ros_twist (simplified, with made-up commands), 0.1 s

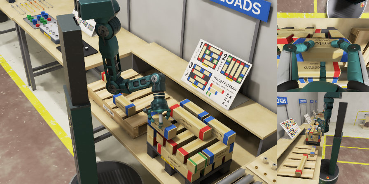R 272 -248 303, 1 1 -100, 23 97 1, 64, tips 0 -36 151, 30 17 151, -44 25 152. Base. Camera -315 -1627 1520, 27 78 -56, 95 -33 -1

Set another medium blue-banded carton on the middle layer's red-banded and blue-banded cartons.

twist: {linear: {x: -0.001, y: -0.002, z: -0.057}, angular: {x: 0.00, y: 0.00, z: 0.00}}
gripper: {position: 0.050}
thumb: {thumb_x: 0.000, thumb_y: 0.000, thumb_z: 0.000}
index: {index_x: 0.000, index_y: 0.000, index_z: 0.000}
middle: {middle_x: 0.000, middle_y: 0.000, middle_z: 0.000}
cmd_vel: {linear: {x: 0.000, y: 0.000}, angular: {z: 0.00}}
